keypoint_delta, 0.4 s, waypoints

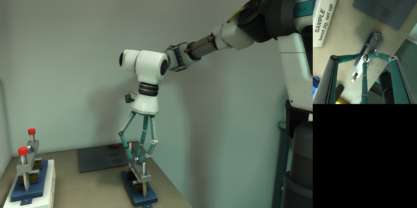R -62 315 678, -18 98 -3, 93 18 32, 25, tips 0 -18 199, 16 9 199, -18 10 199. Base. Camera 416, 0 21 98, 100 0 0

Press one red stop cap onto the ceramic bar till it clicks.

R501483500495499498503501501t500498501i501500500m501500500 B500500500
